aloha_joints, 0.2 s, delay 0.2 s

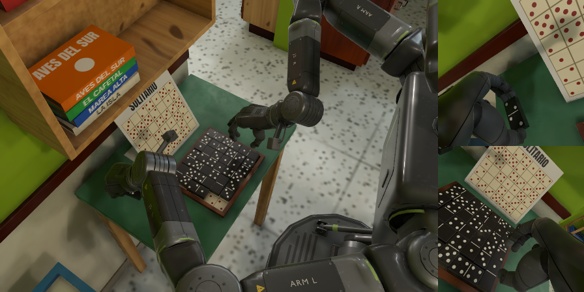R joints 111 27 -115 133 47 -89 122, 424 -82 75, 10 -1 -100, 98 -16 10, 36, tips 15 22 125, 24 72 125, 7 72 125, -10 41 65, -22 40 58. L joints 100 33 -104 84 59 -54 63, 653 147 53, 1 0 -100, -100 5 -1, 51, tips 15 -13 124, 23 -79 125, 6 -79 125, -10 -40 60, -21 -41 54. Torso joints 185. Base. Camera 301 473 877, 19 -53 -83, -94 -34 0
[1.753, 0.569, -1.816, 1.464, 1.024, -0.951, 1.095, 0.53, 0.015, -0.013, 0.124, 0.023, -0.079, 0.125, 0.006, -0.079, 0.125, -0.010, -0.040, 0.060, -0.021, -0.041, 0.054, 1.944, 0.469, -2.001, 2.326, 0.813, -1.562, 2.128, 0.37, 0.015, 0.022, 0.125, 0.024, 0.072, 0.125, 0.007, 0.072, 0.125, -0.010, 0.041, 0.065, -0.022, 0.040, 0.058, 0.185, 0.000, 0.000, 0.000]

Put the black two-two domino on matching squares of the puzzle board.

[1.758, 0.693, -1.829, 1.909, 0.806, -1.079, 1.346, 0.38, 0.015, -0.028, 0.122, 0.023, -0.071, 0.124, 0.006, -0.071, 0.123, -0.010, -0.041, 0.057, -0.021, -0.041, 0.051, 2.130, 0.977, -2.079, 2.429, 0.879, -1.285, 1.661, 0.38, 0.015, 0.021, 0.125, 0.024, 0.072, 0.125, 0.007, 0.073, 0.125, -0.010, 0.040, 0.066, -0.021, 0.039, 0.059, 0.185, 0.000, 0.000, 0.000]
